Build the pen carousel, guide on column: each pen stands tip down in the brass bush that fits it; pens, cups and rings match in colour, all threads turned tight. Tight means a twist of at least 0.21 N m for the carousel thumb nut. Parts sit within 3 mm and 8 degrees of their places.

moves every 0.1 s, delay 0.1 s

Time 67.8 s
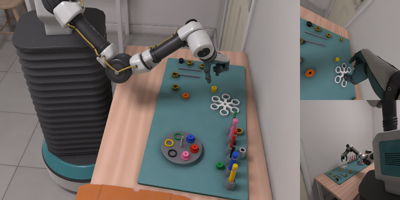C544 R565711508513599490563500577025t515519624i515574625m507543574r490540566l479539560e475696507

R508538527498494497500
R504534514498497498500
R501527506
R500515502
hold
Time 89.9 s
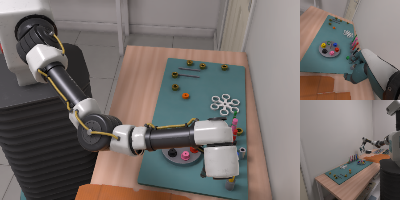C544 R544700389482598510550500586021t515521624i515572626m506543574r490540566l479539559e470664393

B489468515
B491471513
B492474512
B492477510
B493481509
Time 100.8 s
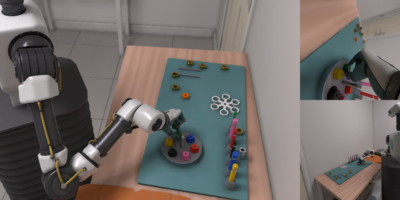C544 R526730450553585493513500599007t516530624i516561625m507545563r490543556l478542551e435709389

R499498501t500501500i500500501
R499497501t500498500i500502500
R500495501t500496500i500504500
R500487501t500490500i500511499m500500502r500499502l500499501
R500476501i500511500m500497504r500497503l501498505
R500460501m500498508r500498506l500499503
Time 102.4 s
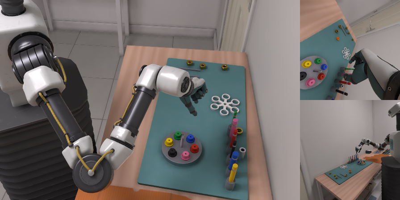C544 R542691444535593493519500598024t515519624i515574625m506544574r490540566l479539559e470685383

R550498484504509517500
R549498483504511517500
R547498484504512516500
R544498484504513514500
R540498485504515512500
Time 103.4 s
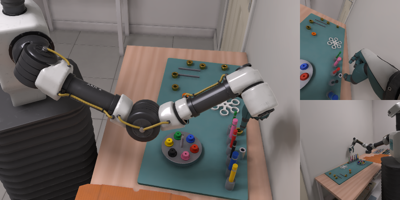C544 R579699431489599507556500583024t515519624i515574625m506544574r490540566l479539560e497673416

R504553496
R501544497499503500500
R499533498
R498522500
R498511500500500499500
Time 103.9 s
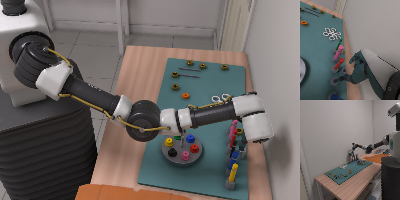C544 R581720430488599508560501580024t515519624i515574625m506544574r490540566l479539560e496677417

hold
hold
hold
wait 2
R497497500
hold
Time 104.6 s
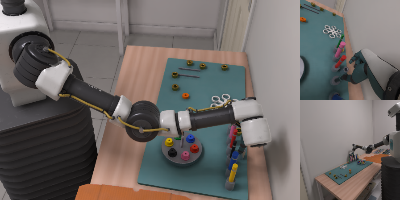C544 R581722430488599508560500580024t515519624i515574625m506544574r490540566l479539560e495677417

R497497500
hold
hold
R497505501t500505500i500495500
R497512501
R497515501t500505500i500495500
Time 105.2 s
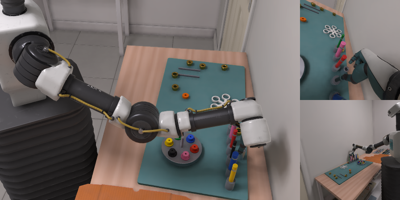C544 R580725429488599508560501580019t515523624i515571625m506544574r490540566l479539560e495678417

R498511501t500504500i500495500
R498506501t500504500i500495500
R498502500t500504500i500495500
R498499500t500504500i500495500
Rt500504500i500495500
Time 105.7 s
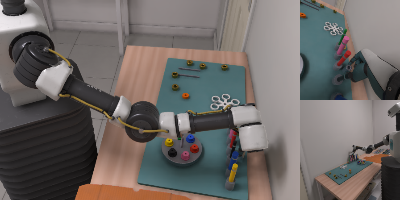C544 R580729429488599508560500580009t515529624i515564626m506544574r490540566l479539560e495678418

Rt500504500i501494500
Rt500502499i500496499
Rt501508497i501492497m500500498r500500499l500500498
Rt501514495i502488495m500500497r500500497l501500497
Rt501515496i502487496m500500497
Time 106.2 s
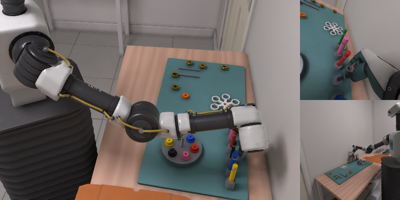C544 R580729429488599508560500580007t515530624i515561625m506544572r490540564l479539558e495678418

Rm500500497r500500497l501501497
Ri502487496m500500497r500500497
R498491501t502513496m500500497l500500498
R498480501m500500497r500500497l500500498
R497464501
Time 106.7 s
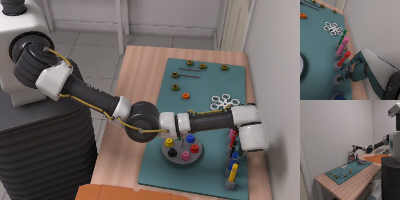C544 R580726430488599508560500580007t515531624i515561625m506544568r491540560l479540554e495678418

R496451501m500500497r500501497l500501498
R494442501500499500500
R491439501500498500500m500500497l500501498
R486439502500497500500r499501499
R479442504500495500500
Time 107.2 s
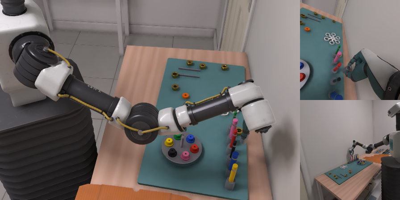C544 R578701430489599508559500581007t515531624i515561625m506544564r490541557l479541551e495675413

R469451505500493500500
R456467507501490500500m500501499r500502499
R446485508500487501500
R440494509500485501500
R439498511501485501500
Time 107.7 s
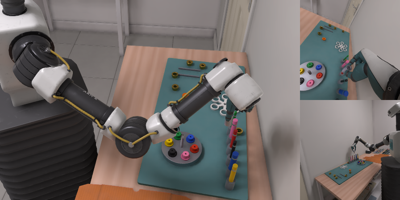C544 R555687434488599505542501591007t515531624i515561625m506545563r490543556l478541551e487679399

R438500511501485501500
R441508511501486501500
R447521510501487501500
R461532507501491501500
R476538504501494501500
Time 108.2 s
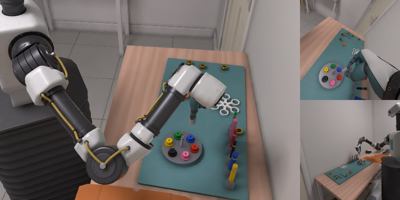C544 R531696438487599503523501597007t515531624i515561625m506545563r490543556l478541551e471677377

R488535503
R495528502
R499517501t503513496
R500507500
R499501501
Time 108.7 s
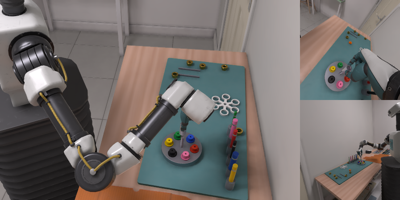C544 R529706438486599503522500598007t516531624i515561625m506545563r490543556l478541551e466680376

hold
hold
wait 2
R500498501
R501499501
hold
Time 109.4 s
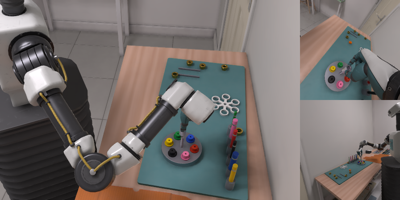C544 R529706438486599503522500598007t516531624i515561625m506545563r490543556l478541551e466680376

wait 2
R499499500
R499501499
R499506499
R499511500
R499515501
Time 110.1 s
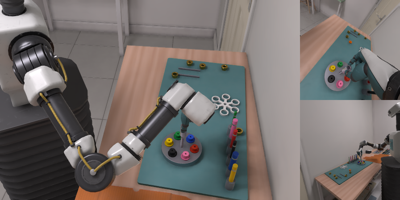C544 R530708438486599503522500598007t516531624i515561625m506545563r490543556l478541551e466681376

R499519501
R499521501
R499523501
R499520500
R499517500
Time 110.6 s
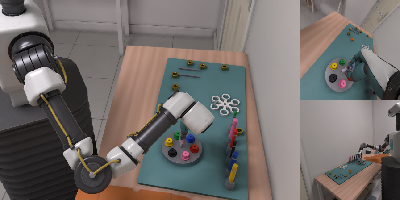C544 R530719438486599503522500598007t516531624i515561625m506545563r490543556l478541551e463688379

R499512500
R499508501
R499503501
hold
hold
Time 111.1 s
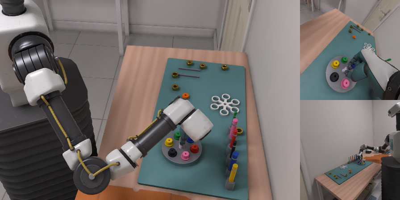C544 R530724438486599503522500598007t516531624i515561625m506545563r490543556l478541551e462690381

Rt500513496
hold
Rt501511497i502489496
Rt500500501i500503501m500499502
Rt500484503i499520502m500499505r500498502l500500501
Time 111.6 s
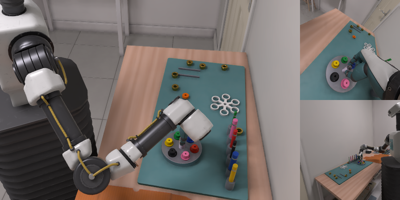C544 R530724438486599503522500598009t515530625i515564626m506545564r490543556l478541551e462690380

Rt499468501i498536500m500499508r500497504l500500503
Rt500464498i499536497m500499508r500499506l501498506
Rt501475497i501523496m500500506r500499505l500499504
Rt501487498m500500504
Rt500493498r500500502l500500502
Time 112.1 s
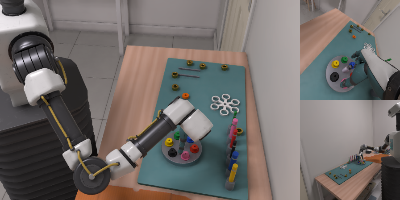C544 R530724438486599503522500598068t515491624i515604624m506544574r490540563l478540556e462690381

Ri500501500r500500502
Ri500501500r500500502
Rr500500502l500500501
hold
R500492502t500516502i500488502l501499501
R503481506500501500500t500519498
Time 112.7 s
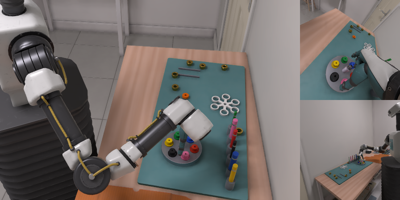C544 R530724438486599503522500598071t515488623i515605624m506544575r490540566l478540559e462690381

R512472516499504499500t500516495i500488500
R523470530499508498500t500511488i500489491
R532476541499511497500t501510485i500488486
R537483547499513497500t501510489i501489484
R538489549499513496500t500506494i501492490
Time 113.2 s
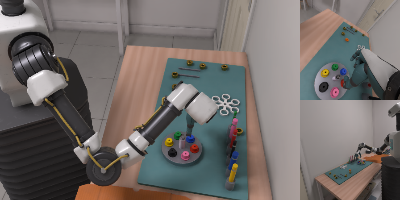C544 R540713450489599504532500595033t516514610i515581614m506544575r490540566l479539559e473698402

R539493549498513496500t500503498i501497496
R539496549498514496500t500502499i500500499
R538499549498514496500t500504499i500499499m500500498r500500499l500500499
R538504549498513496500t500501500i500499500m499500500r499500500l500500501
R538509549497513496500t500501500i500497500m500500499l500501500
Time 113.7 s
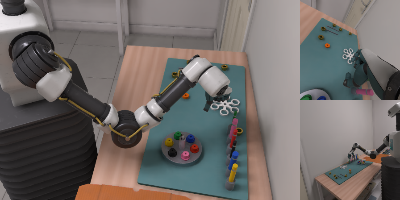C544 R559711473494600504552500585024t516521606i516575607m506544574r490540565l479539559e483698439

R537518546497513496500t500503500i500495500m500500497r500500498l500501498
R534527542497512496500t500499500i500500501m500500501r501500500l500500501
R527535534498510497500m500500502l500499501
R519540523499507497500m500500502
R510538512
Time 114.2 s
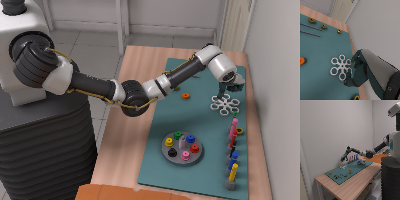C544 R577725494498600500568501574024t516520606i516574608m506544574r491540566l479539560e486689458

R505532504499502498500
R501520501
R499509500
hold
hold
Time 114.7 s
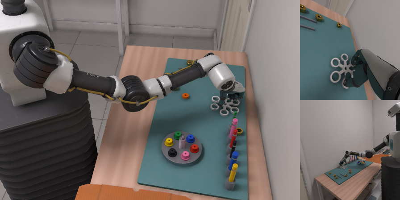C544 R578734495500600499569501572024t516520606i516574608m506544574r491540566l479539560e486689459

hold
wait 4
R498499500
R498501500
R498503500
R498504500
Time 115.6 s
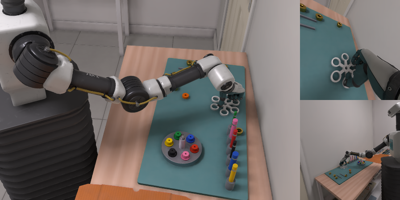C544 R578735494500600500569500572024t516520606i516574608m506544574r491540566l479539560e485690459

R498505500
R498505501
R499504501
R499504501
R499503500
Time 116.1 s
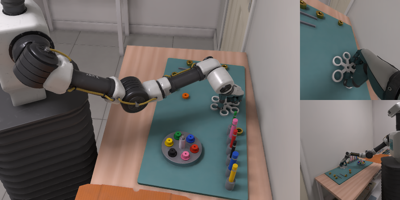C544 R578738495500600500569500572024t516520606i516574608m506544574r491540566l479539560e485690459

R498503500
R499502500
R499501501
R499500501
R498501500
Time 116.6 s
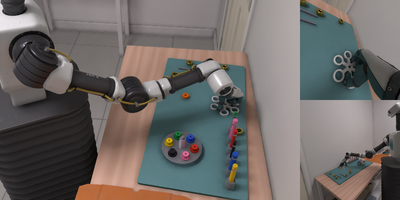C544 R578740495500600500569500572024t516520606i516574608m506544574r491540566l479539560e485690459

R498501500
R499498500
hold
R499497500t500499501
hold
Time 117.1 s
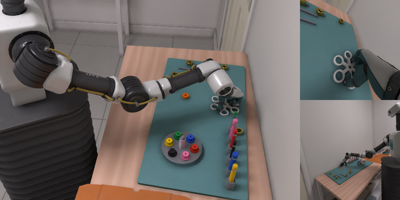C544 R578740495500600499569500572024t516520606i516574608m506544574r491540566l479539560e485690459

hold
hold
Rt500502500i500497500
Rt500505500i500495500
Ri501495500
Ri501494500
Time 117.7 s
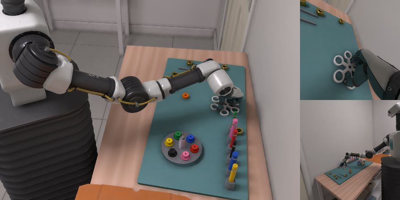C544 R578740495500600500569500572018t516523607i517570608m506544574r491540566l479539560e485690459

Rt500500499i500499500
Ri500498499m500500499l500500499
R498499500t500502499i500497498m500500497r499500497l501500497
R498500500
Rt501504499i501496499m500500497r500500497l501501497
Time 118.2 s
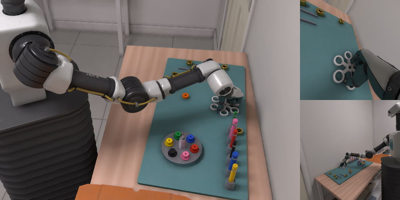C544 R578740494500600500569500572017t516523606i517568608m506544572r490540563l479539557e485690459

R499500500m500500497r500500497l501500497
Rm500500497l500500498
Rm500500497r500500497l500500498
hold
Ri500495498m500500497r500501498l500501498
hold
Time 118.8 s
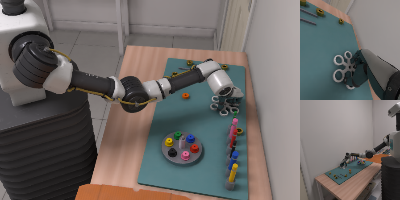C544 R578740494500600500569500572017t517524606i517569608m506544567r490540559l479539553e485690459

hold
Rm500501499r500501499l500501499
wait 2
R497487500t500504499i501494498r499501500
R496472498500501500500t500507498i501491497r499501499
R492455492500502500500m500500499
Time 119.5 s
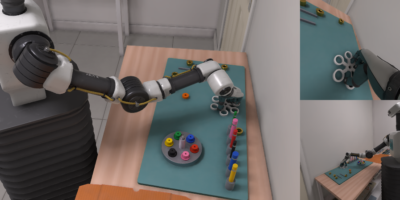C544 R578736494500600500569500572017t517524607i517568608m506545565r490542557l478541552e485691459

R485449484500504500500t500508497i502490496r500501499
R476452473500507500500m500500499r500501499l500501499
R469461464500510500500
R463472456500512501500
R460481453500513501500
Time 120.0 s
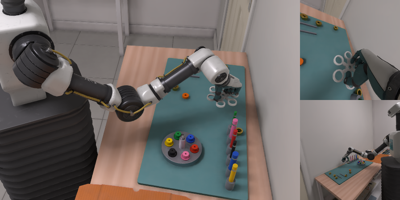C544 R568718483501600500576500565017t517524607i517568608m506545563r490543556l478542551e478701451

R459489452500513501500
R459494452500513501500
R459497451500513501500
R459499450500514501500
R459500451500513501500
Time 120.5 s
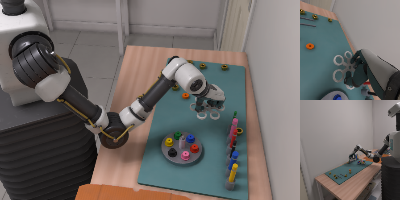C544 R549714460500600500589500546017t517524607i517568608m506545563r490543556l478542551e465712428

R460501453500513500500
R463502457500512500500
R467504463500510501500
R476506475500507501500
R485508486
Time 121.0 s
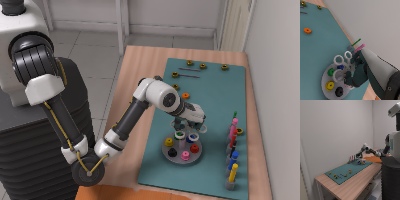C544 R531716440500600500596500528017t517524607i517568608m506545563r490543556l478542551e450706391

R494506495
hold
hold
hold
hold
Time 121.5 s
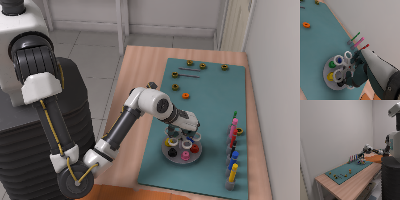C544 R529718437500600500596500527017t517524607i517568608m506545563r490543556l478542551e448704386

hold
R499498502500501500500
R500499502
hold
hold
hold
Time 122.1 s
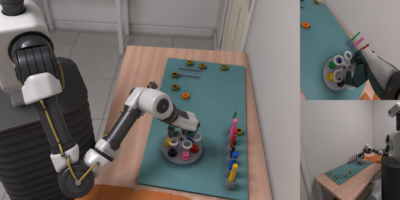C544 R529718437500600501597500526017t517524607i517568608m506545563r490543556l478542551e448705387

hold
R500498502499498500500
R500499503498496500500
R500501503
R500504502
R500505501
R499505501
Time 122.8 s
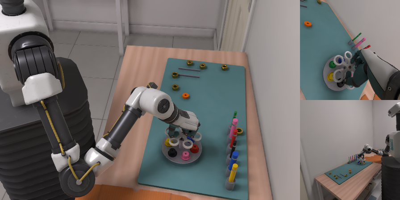C544 R530719438500600499596500529017t517524607i517568608m506545563r490543556l478542551e447706389

R499504501
R499503501
R499502501
R499501501
R499501501
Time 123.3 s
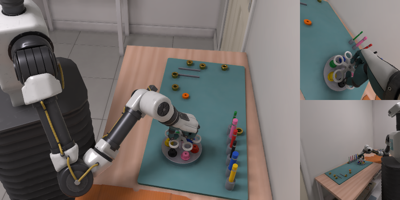C544 R529721437500600499596500529017t517524607i517568608m506545563r490543556l478542551e446707390

R500502501
R500503501
R500504501
R499503501
hold
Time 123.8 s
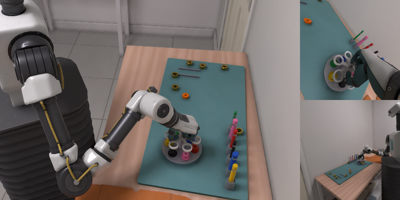C544 R529723437500600499596500529017t517524607i517568608m506545563r490543556l478542551e445708391

hold
Rt500507497i501492497m500500499
R500498501t500503499i500497499
R500497501t500499500i500501500m500500501
R500496501t500497500i500503500m500500501
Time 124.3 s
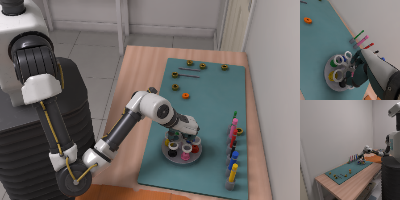C544 R529723437500600499596501529018t517523607i517569608m506545563r490543556l478542551e445708391

R500493501t499494501i500505500
R499491501t499496500i499505500m500500501r500499501l500499501
R499486502t499499499m500499505r500500503l501497503
R499482502t500501499m500500506r500498506l501497504
R499482502i500500499m500500506r500499503l501499505
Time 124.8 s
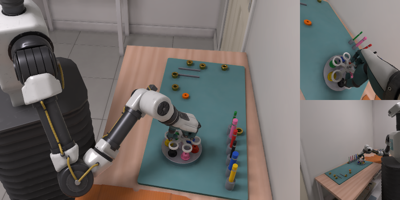C544 R529719438500600499596500529024t516519607i516574608m506544568r490542560l478539554e448706389

R500487501m500500505r500497504
R499493501m500499504r500498503l501499503
Rr500499503l500500502
Rr500500502l500500502
hold
